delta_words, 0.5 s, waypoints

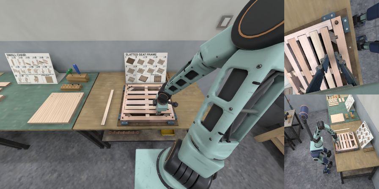R 115 615 374, -2 98 19, 0 19 -98, 25. Base. Head 0 49. Camera 687, 0 75 66, 100 0 0

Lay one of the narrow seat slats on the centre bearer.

R right 3 down 4 near 2 tipright 1 close 9 B500500500 E500499
